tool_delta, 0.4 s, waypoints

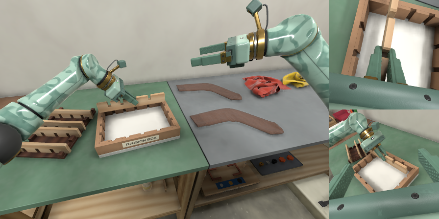R 104 130 421, -89 29 36, 38 2 92, 110. L -126 334 485, 61 77 19, 29 1 -96, 10. Base. Head -3 38. Camera 980, 0 62 79, 100 0 0

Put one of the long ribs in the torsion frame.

R500500500500500500500 L492502511500500500490 B500500500
